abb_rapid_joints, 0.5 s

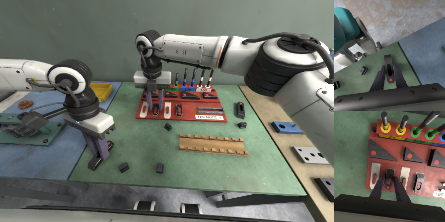R joints 99 -6 -98 59 -77 87 -116, 502 72 25, 0 0 -100, 0 -100 0, 34. L joints 115 54 -114 129 -69 88 50, 284 235 18, -25 9 -96, 33 94 0, 28. Torso joints 275. Base. Head 3 48. Camera 149 4 392, 67 3 -74, 5 -100 0
T_ROB_R: MoveAbsJ [99.3,-6.2,-98.4,58.6,-77.1,86.9,-116.2], vmax, fine, tool0;
T_ROB_R: g_MoveTo 33.6;
T_ROB_L: MoveAbsJ [114.8,54.4,-114.2,128.6,-69.2,88.4,49.8], vmax, fine, tool0;
T_ROB_L: g_MoveTo 27.5;
Set_torso [274.9];
Set_base [0.0,0.0,0.0];
Set_head [2.9,47.9];

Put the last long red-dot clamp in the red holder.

T_ROB_R: MoveAbsJ [103.4,7.2,-97.2,71.1,-75.7,89.2,-113.4], vmax, fine, tool0;
T_ROB_R: g_MoveTo 44.6;
T_ROB_L: MoveAbsJ [120.0,46.2,-107.5,121.7,-62.8,96.8,29.5], vmax, fine, tool0;
T_ROB_L: g_MoveTo 0.0;
Set_head [2.8,47.9];
